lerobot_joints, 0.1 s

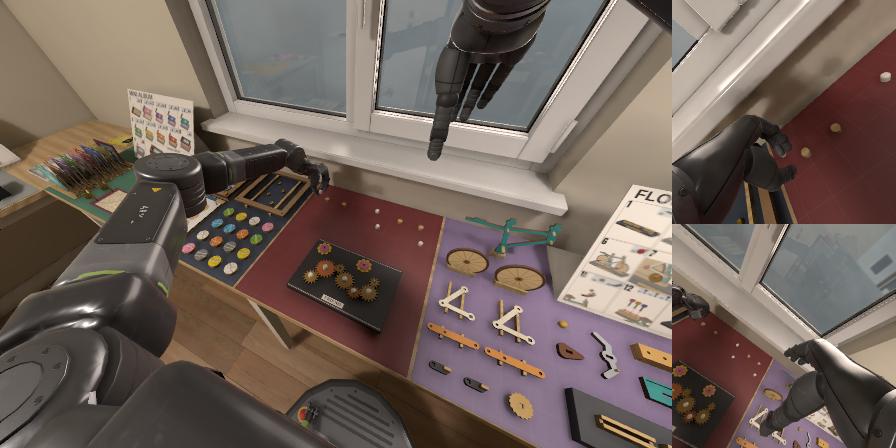R joints 116 9 -65 93 75 -113 77, 437 29 432, 0 0 -100, 100 0 0, 96, tips 15 -12 123, 21 106 124, 4 106 125, -13 107 122, -28 104 102. L joints 88 44 -103 57 92 -36 6, 671 362 49, 0 0 -100, -99 15 0, 20, tips 15 -29 125, 23 -64 125, 6 -64 125, -10 -40 66, -21 -39 60. Torso joints 249. Camera 108 35 574, 61 29 -74, 40 -92 -3
{"right_j1.pos": 115.9, "right_j2.pos": 9.4, "right_j3.pos": -64.8, "right_j4.pos": 93.4, "right_j5.pos": 74.7, "right_j6.pos": -112.7, "right_j7.pos": 77.5, "right_grip.pos": 100, "right_thumb_x.pos": 14.9, "right_thumb_y.pos": -12.0, "right_thumb_z.pos": 123.1, "right_index_x.pos": 21.1, "right_index_y.pos": 105.6, "right_index_z.pos": 124.2, "right_middle_x.pos": 3.9, "right_middle_y.pos": 106.3, "right_middle_z.pos": 125.3, "right_ring_x.pos": -12.5, "right_ring_y.pos": 106.7, "right_ring_z.pos": 121.6, "right_little_x.pos": -28.2, "right_little_y.pos": 104.4, "right_little_z.pos": 102.2, "left_j1.pos": 88.3, "left_j2.pos": 43.8, "left_j3.pos": -102.8, "left_j4.pos": 56.9, "left_j5.pos": 91.7, "left_j6.pos": -36.3, "left_j7.pos": 6.5, "left_grip.pos": 21, "left_thumb_x.pos": 15.1, "left_thumb_y.pos": -29.4, "left_thumb_z.pos": 124.6, "left_index_x.pos": 23.4, "left_index_y.pos": -64.4, "left_index_z.pos": 125.2, "left_middle_x.pos": 6.4, "left_middle_y.pos": -64.4, "left_middle_z.pos": 125.1, "left_ring_x.pos": -9.6, "left_ring_y.pos": -39.9, "left_ring_z.pos": 66.0, "left_little_x.pos": -20.9, "left_little_y.pos": -39.1, "left_little_z.pos": 59.8, "t1.pos": 248.7}

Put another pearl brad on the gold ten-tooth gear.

{"right_j1.pos": 116.0, "right_j2.pos": 9.4, "right_j3.pos": -64.7, "right_j4.pos": 93.5, "right_j5.pos": 74.8, "right_j6.pos": -112.8, "right_j7.pos": 77.5, "right_grip.pos": 100, "right_thumb_x.pos": 14.9, "right_thumb_y.pos": -12.0, "right_thumb_z.pos": 123.1, "right_index_x.pos": 21.1, "right_index_y.pos": 105.6, "right_index_z.pos": 124.2, "right_middle_x.pos": 3.9, "right_middle_y.pos": 106.3, "right_middle_z.pos": 125.3, "right_ring_x.pos": -12.6, "right_ring_y.pos": 106.7, "right_ring_z.pos": 121.6, "right_little_x.pos": -28.2, "right_little_y.pos": 104.3, "right_little_z.pos": 102.2, "left_j1.pos": 84.2, "left_j2.pos": 36.1, "left_j3.pos": -96.0, "left_j4.pos": 38.4, "left_j5.pos": 101.0, "left_j6.pos": -38.9, "left_j7.pos": -11.1, "left_grip.pos": 21, "left_thumb_x.pos": 15.1, "left_thumb_y.pos": -29.7, "left_thumb_z.pos": 124.8, "left_index_x.pos": 23.5, "left_index_y.pos": -63.6, "left_index_z.pos": 125.5, "left_middle_x.pos": 6.4, "left_middle_y.pos": -64.5, "left_middle_z.pos": 125.0, "left_ring_x.pos": -9.7, "left_ring_y.pos": -39.8, "left_ring_z.pos": 65.8, "left_little_x.pos": -20.6, "left_little_y.pos": -39.1, "left_little_z.pos": 59.9, "t1.pos": 248.7}
